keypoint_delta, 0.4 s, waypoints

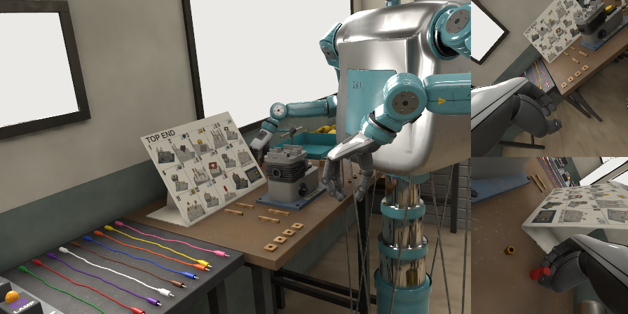R 40 458 1535, -16 97 19, -74 1 -67, 12, tips 15 33 124, 25 60 126, 6 59 125. L 198 307 764, 0 100 0, 84 0 -55, 18, tips 15 -30 124, 21 -63 126, 4 -63 126. Base. Camera 498, -3 26 96, 99 10 0

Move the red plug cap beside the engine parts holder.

R500501500505500504495500496t500497500i500503500m500503500 L500500500503500497496500502t500500500i500500500m500499500 B500500500
